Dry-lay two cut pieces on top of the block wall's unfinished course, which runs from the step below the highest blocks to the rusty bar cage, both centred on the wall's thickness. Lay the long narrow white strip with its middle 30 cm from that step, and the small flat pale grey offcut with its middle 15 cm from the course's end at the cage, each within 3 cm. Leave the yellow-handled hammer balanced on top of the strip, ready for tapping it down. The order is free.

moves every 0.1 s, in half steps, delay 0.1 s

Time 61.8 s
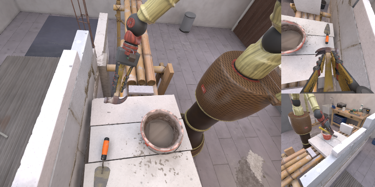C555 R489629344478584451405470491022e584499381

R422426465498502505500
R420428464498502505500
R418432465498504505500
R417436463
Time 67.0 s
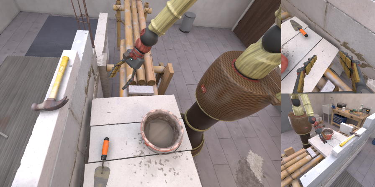C555 R491649370452583473432484571086e587506387

R570572559495538493500
R572572558493538494500
R571572556493538494500
R571572556495538493500
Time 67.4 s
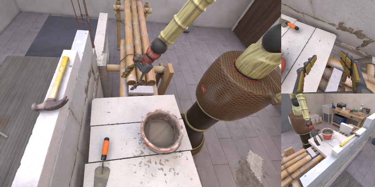C555 R506664382450585482453491588086e594515390

R569572557495538493500
R568572555495538491500
R568572555495534493500
R566572554496528495500e513554518
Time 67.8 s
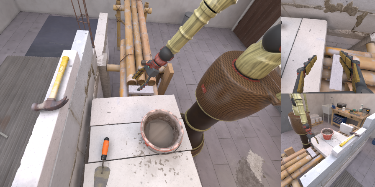C555 R520680394451587491478497598086e602527393

R565570552499522496500
R557564549499514498500
R544548537
R531532525502502499500
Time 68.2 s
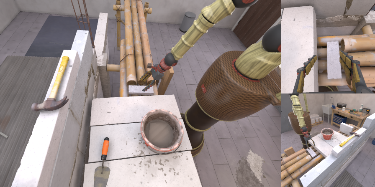C555 R533695405453588497494500600086e606538398

R516514513
hold
hold
R501496497500500500500
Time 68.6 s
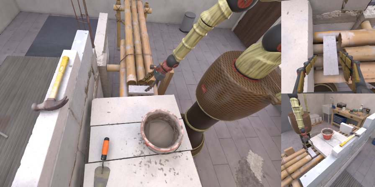C555 R537700408453588498495500600086e608542400

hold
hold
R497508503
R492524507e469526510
